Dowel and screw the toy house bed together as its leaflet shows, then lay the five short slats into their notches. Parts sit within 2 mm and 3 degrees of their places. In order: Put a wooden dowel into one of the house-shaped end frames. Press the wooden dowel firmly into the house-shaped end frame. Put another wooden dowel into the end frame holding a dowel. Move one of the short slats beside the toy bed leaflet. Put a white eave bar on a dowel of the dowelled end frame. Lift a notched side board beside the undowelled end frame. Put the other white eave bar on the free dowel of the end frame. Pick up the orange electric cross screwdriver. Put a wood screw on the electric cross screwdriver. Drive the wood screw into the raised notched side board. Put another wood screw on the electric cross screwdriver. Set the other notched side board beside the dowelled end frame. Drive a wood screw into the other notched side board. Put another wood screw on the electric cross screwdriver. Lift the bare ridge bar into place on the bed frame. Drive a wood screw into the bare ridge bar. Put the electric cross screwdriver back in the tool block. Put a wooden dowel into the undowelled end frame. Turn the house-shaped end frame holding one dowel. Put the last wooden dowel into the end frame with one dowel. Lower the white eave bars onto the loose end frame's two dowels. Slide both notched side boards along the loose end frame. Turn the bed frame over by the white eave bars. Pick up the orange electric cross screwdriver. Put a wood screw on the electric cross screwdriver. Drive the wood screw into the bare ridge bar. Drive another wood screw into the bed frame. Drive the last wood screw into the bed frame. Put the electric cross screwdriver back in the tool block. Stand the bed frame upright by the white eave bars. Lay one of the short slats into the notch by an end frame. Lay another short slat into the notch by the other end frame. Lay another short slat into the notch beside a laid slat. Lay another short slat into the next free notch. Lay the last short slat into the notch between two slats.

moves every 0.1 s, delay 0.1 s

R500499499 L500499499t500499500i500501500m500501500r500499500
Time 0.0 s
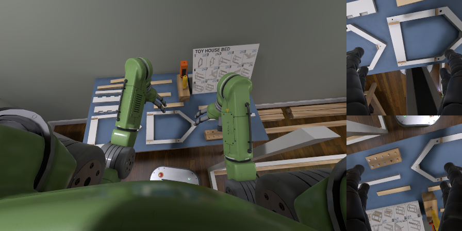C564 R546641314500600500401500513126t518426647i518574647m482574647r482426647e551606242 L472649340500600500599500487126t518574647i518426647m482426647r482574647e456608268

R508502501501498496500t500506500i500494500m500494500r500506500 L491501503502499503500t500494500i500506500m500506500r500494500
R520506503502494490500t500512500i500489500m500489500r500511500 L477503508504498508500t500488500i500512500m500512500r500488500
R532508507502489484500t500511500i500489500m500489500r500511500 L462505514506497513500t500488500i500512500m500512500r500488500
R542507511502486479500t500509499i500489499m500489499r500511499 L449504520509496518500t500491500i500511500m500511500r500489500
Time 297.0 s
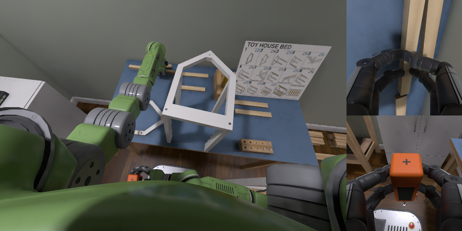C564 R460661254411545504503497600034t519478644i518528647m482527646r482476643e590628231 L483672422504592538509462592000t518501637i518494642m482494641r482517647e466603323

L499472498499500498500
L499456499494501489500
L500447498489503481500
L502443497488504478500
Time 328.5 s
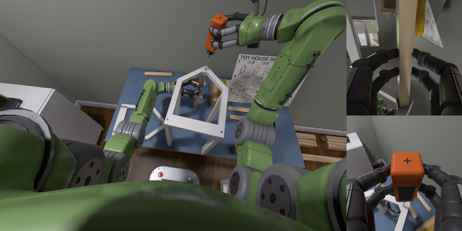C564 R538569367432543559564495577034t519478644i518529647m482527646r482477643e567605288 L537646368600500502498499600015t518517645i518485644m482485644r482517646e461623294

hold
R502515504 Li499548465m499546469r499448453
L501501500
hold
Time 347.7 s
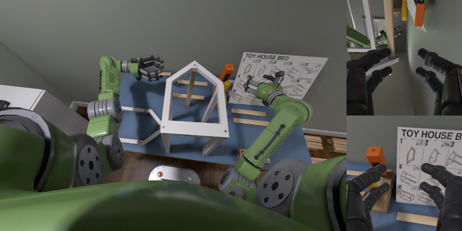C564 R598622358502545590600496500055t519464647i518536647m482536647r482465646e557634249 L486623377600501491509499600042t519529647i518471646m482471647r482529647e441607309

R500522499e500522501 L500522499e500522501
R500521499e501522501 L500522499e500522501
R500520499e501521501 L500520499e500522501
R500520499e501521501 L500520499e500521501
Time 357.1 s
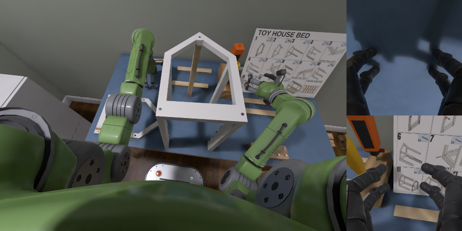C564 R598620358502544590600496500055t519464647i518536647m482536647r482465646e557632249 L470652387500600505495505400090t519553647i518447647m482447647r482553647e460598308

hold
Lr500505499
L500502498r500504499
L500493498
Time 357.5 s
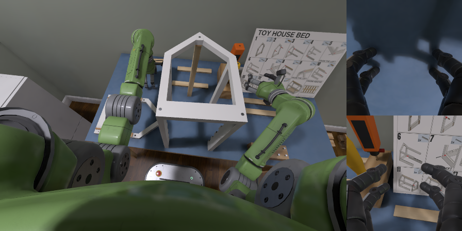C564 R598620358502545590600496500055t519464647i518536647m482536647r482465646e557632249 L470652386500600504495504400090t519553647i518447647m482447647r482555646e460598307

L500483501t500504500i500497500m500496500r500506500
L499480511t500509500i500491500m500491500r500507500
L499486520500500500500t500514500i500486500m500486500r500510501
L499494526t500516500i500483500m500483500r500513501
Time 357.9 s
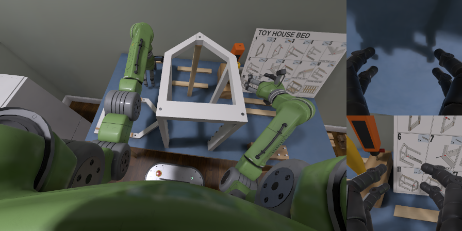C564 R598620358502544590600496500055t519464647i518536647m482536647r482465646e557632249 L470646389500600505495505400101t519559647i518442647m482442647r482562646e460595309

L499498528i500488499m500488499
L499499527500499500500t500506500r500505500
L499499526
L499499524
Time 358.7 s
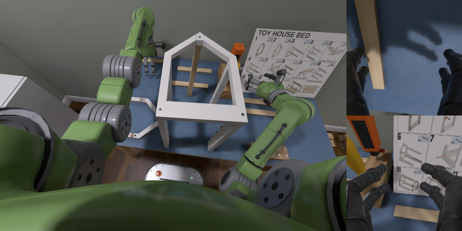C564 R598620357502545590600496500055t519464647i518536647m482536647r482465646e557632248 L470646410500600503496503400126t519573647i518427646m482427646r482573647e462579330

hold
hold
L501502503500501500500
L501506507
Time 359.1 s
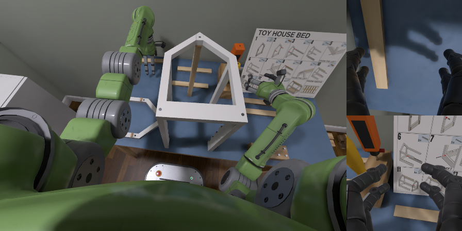C564 R598620357502544590600496500055t519464647i518536647m482536647r482465646e557632248 L470646412500600503496503400126t519573647i518427646m482427646r482573647e462577332

Re501499501 L501508505e501496508
L500510501
L500509499
L500505499
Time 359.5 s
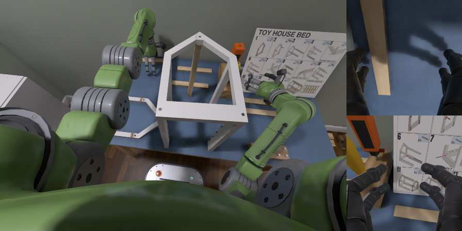C564 R598620357502545590600496500055t519464647i518536647m482536647r482465646e557631248 L470650414500600503495503400126t519573647i518427646m482427646r482573647e462574336

L499503498
L499502497
L499500496
L500500493
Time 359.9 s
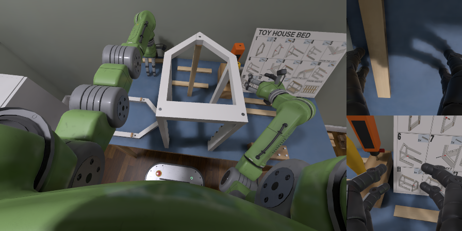C564 R598620357502545590600496500055t519464647i518536647m482536647r482465646e557631248 L470652414500600503495503400126t519573647i518427646m482427646r482573647e462575336

L500499490
L499499485
L499499481
L499500478
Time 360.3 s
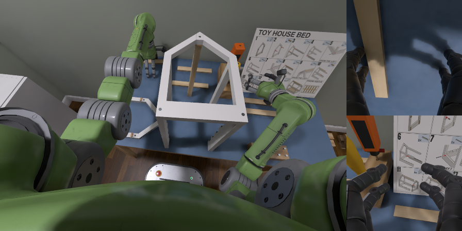C564 R598620357502545590600496500055t519464647i518536647m482536647r482465646e557631248 L470651409500600504495504400126t519573647i518427646m482427646r482573647e462581331

L499500477
L499500476
L500500475
L499500475
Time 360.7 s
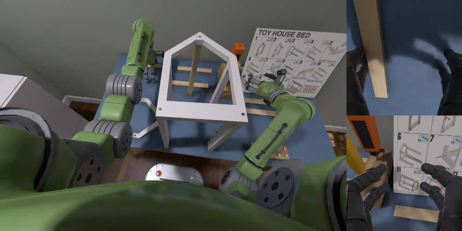C564 R598620357502545590600496500055t519464647i518536647m482536647r482465646e557631248 L470651400500600504495504400126t519573647i518427646m482427646r482573647e461590322

L499500477
L499500479
L500500481
L500500483
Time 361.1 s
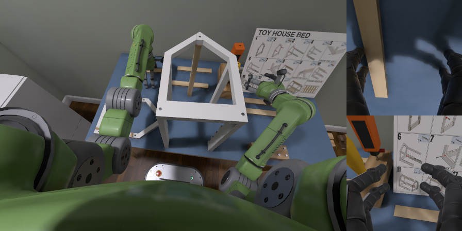C564 R598620358502545590600496500055t519464647i518536647m482536647r482465646e557631249 L470651391500600504495504400126t519573647i518427646m482427646r482573647e460595313

L500500487
L499500490
hold
hold
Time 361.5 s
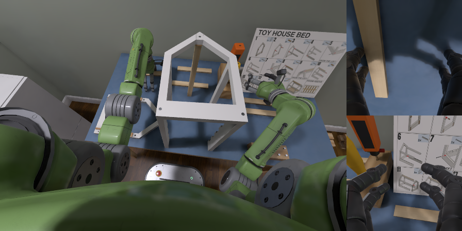C564 R598620358502545590600496500055t519464647i518536647m482536647r482465646e557631249 L469652386500600504495504400126t519573647i518427646m482427646r482573647e460598307

L500499499
hold
R501499497 L500497499
R504497490498502501500 L500488501
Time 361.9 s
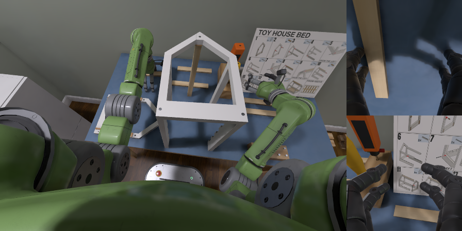C564 R598620358502545590600496500055t519464647i518536647m482536647r482465646e557631249 L470652386500600503495503400126t519573647i518427646m482427646r482573647e460598307

R509496481495504502500 L500477502
R512495474493506502500 L500468502
R513494472492508502500 L499464501
R513495473492507502500 L499466500
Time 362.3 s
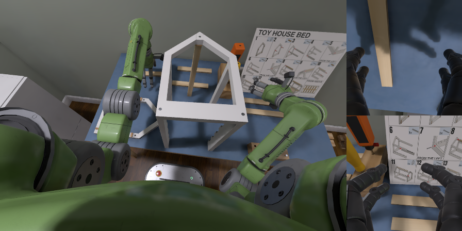C564 R602618349507551586600499493055t519464647i518536647m482536647r482465646e557630247 L470641387500600504495504400126t519573647i518427646m482427646r482573647e460593309

R511495477494505502500 L500472499
R506497487496503501500 L500484499
hold
R500500499 L499499499
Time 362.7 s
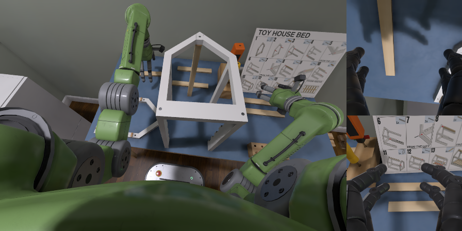C564 R606617341511558581599500486055t519464647i518536647m482536647r482465646e557628247 L470632387500600503495503400126t519573647i518427646m482427646r482573647e460586310

hold
hold
B494505500
B484514500
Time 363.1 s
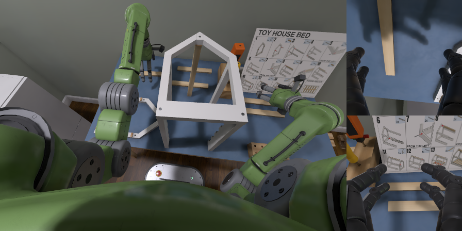C564 R606617341511558581599500486055t519464647i518536647m482536647r482465646e557628247 L469632387500600503495503400126t519573647i518427646m482427646r482573647e460586310

B473524500
B465532500
B459538500
B457539501
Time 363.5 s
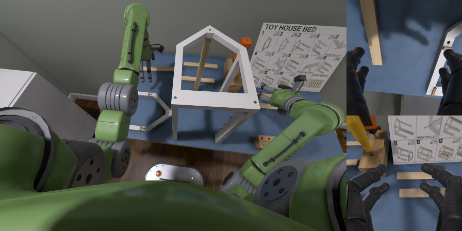C564 R606617341511558581599500487055t519464647i518536647m482536647r482465646e556628246 L469631386500600503495503400126t519573647i518427646m482427646r482573647e460586309

B458538501
B463533500
B471527500
B480518500
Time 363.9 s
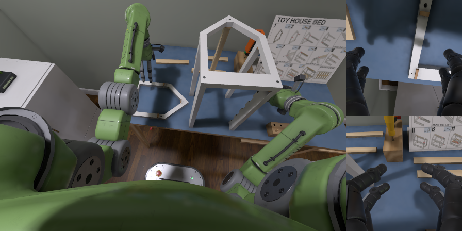C564 R607617342511558581599499486055t519464647i518536647m482536647r482465646e558628248 L470631387500600503495503400126t519573647i518427646m482427646r482573647e461586311

hold
hold
hold
hold
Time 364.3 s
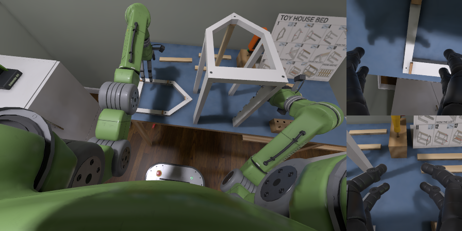C564 R607617342511558581599500486055t519464647i518536647m482536647r482465646e557628247 L470632387500600503495503400126t519573647i518427646m482427646r482573647e461586310

hold
hold
hold
hold
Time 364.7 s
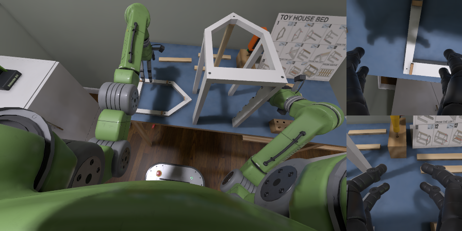C564 R606617341511558581599500486055t519464647i518536647m482536647r482465646e557628247 L470631387500600503495503400126t519573647i518427646m482427646r482573647e461586310

hold
hold
R509501488495495497500t500502500i500498500m500498500r500502501
R519503476489489493500t500508500i500492500m500492500r500507501
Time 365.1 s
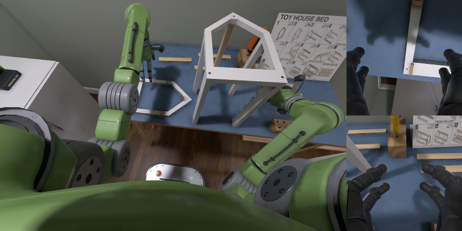C564 R608618339510560579599498489055t519465647i518536647m482536647r482465646e558627247 L469632387500600503495503400126t519573647i518427646m482427646r482573647e460586310

R526503469484485490500t500512500i500488500m500488500r500512500
R530502466481482489500t500512500i500488500m500488500r500512500
R530501467479480488500t500512500i500487500m500488500r500513500
R528500469478479487500t500505498i500493498m500494498r500507498
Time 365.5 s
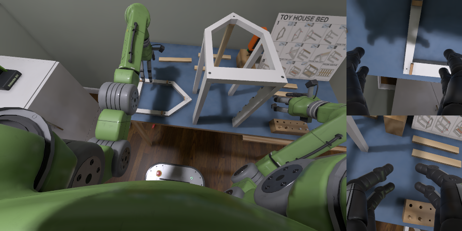C564 R618619327503575566598484513032t519477647i518524647m482525647r482476647e565622251 L469632387500600503495503400126t519573647i518427646m482427646r482573647e460586310

R524499472478480486500t500518493i500474489m500474490r500526489
R521499475478480486500t500502500i500497500m500497500r500503500
R518501479478480487500t500508498i500488497m500489497r500511497
R515503482478480487500t500518491i500476487m500476487r500524487
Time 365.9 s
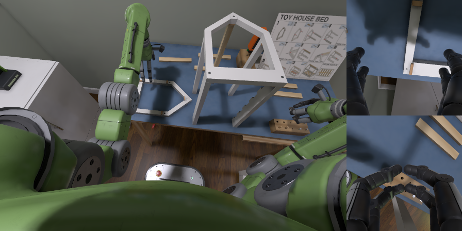C564 R629620314504593536582476552007t519487645i518510644m482511644r482490644e575608257 L469631387500600503495503400126t519573647i518427646m482427646r482573647e460586310

R512505485478480487500t500496502i500506503m500505503r500493503
R509507487478479486500i500512505m500510505r500489505
R507509490478479486500i500513505r500488505
R504511493479480487500i500507502r500494502
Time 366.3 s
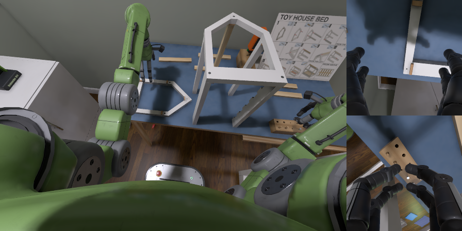C564 R634624308516598508557484581013t519484646i518514646m482514646r482486646e574602260 L469632387500600503495503400126t519573647i518427646m482427646r482573647e460586310

R502514496481482488500
R500517498483484489500e492517506
R499522499488489492500
R499524499494495496500
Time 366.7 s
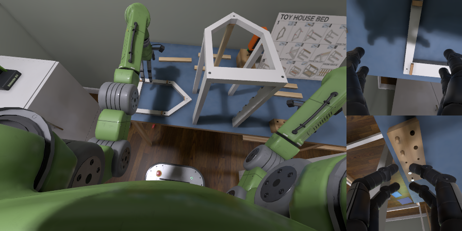C564 R635631306531595489536499593017t519483647i518516646m482516647r482484647e571609263 L469631387500600503495503400126t519573647i518427646m482427646r482573647e460585310

R499515500e496510499
Re498502499
hold
hold
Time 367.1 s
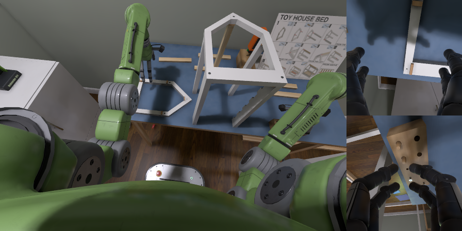C564 R635636307532594488535500594017t519483647i518516646m482516647r482484647e570612262 L469632387500600503495503400126t519573647i518427646m482427646r482573647e460586310

hold
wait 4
R500503499
R501507499500499499500e498504498
R501509499e498503498
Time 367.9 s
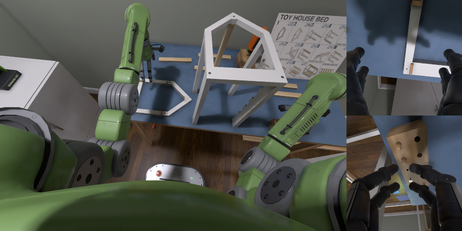C564 R635637307532594488534500594017t519483647i518516646m482516647r482484647e570612262 L469632387500600503495503400126t519573647i518427646m482427646r482573647e460586310

R500509499e498502499
R500507499e499502499
R500504499
hold
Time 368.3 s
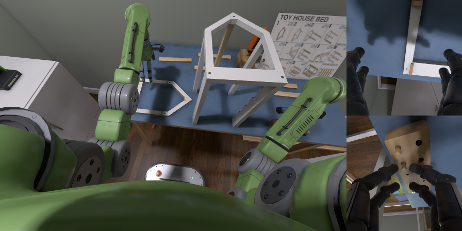C564 R636641307533594488534500594016t519483647i518516646m482516647r482484647e569614261 L469632387500600503495503400126t519573647i518427646m482427646r482573647e460586310

R499501499
hold
hold
Rt500502500i500500501m500498500r500502500
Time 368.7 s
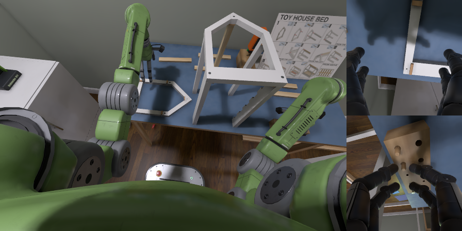C564 R636641307533594489534500594016t519483647i518516646m482516647r482484647e569614261 L469632387500600503495503400126t519573647i518427646m482427646r482573647e460586310

Rt500505500i500496501m500495500r500505500
Rr500505500
R499501499t500501500i500495500m500495500r500505500
Ri500494500m500494500r500506500
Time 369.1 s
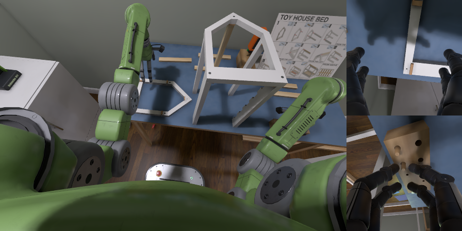C564 R636640307533594489534500594013t519485647i518514647m482512647r482488647e569614261 L470632387500600503495503400126t519573647i518427646m482427646r482573647e460586310

Rt500500499i500494499r500506500
Ri500494500m500494500r500506500
Ri500494500
Ri500495500
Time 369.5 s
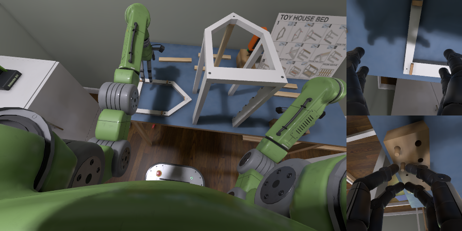C564 R636641307533594489534500594008t519484647i518508647m482507648r482493648e569614261 L469632387500600503495503400126t519573647i518427646m482427646r482573647e460586310

Rt500503499i500497499m500495498r500505498
Rt500506498i500493496m500491495r500510495
hold
Rm500491496
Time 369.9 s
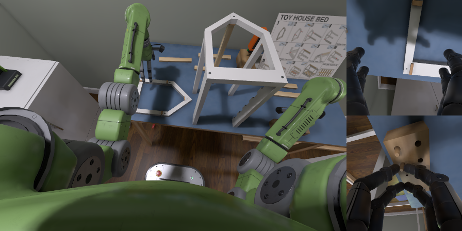C564 R635641307533594489534500594004t519487646i518507646m482506647r482494647e569614261 L469632387500600503495503400126t519573647i518427646m482427646r482573647e460586310

hold
hold
R500498499
R500496499
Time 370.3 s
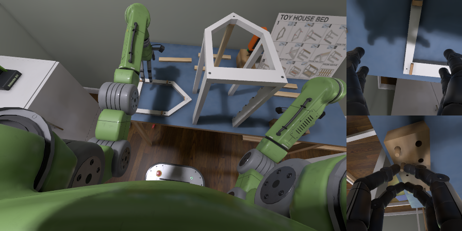C564 R635641307533594488534500594004t519487646i518507646m482506647r482494647e569614261 L469632387500600503495503400126t519573647i518427646m482427646r482573647e460586310

R500494499t500503499i500494498m500492497r500508497
R499493499t500502500i500496499m500493498r500506498
R499495499m500493497
Rt500503499r500507497
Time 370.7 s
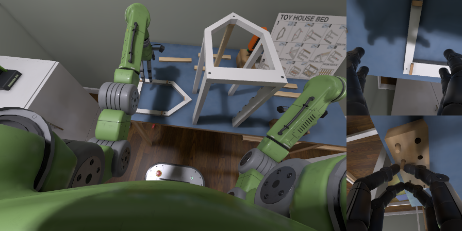C564 R635638307533594488534500594005t519486647i518507646m482506647r482494647e569612261 L469631387500600503495503400126t519573647i518427646m482427646r482573647e460586310

hold
hold
hold
hold
